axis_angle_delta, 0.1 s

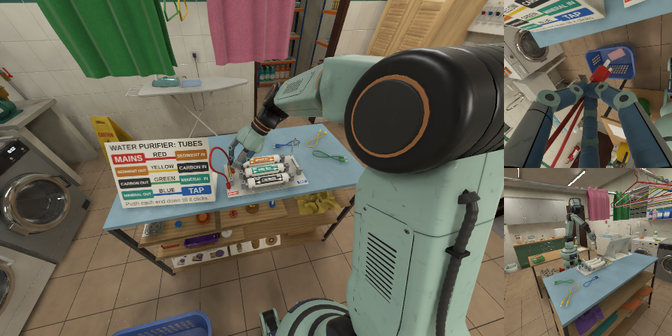R 471 174 279, -5 59 -81, -77 -54 -35, 0, tips 0 -8 148, 4 2 146, -6 8 148. Base. Head -12 46. Camera 50 194 687, 68 -14 -72, -20 -98 0

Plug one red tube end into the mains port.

position: 3.1 0.4 -3.3; rotation: 0.00 0.00 1.00 1.5; thumb: 0.0 1.2 -0.6; index: -0.9 -0.6 -0.6; middle: 1.0 -1.0 -0.8
base: 0.0 0.0 0.0
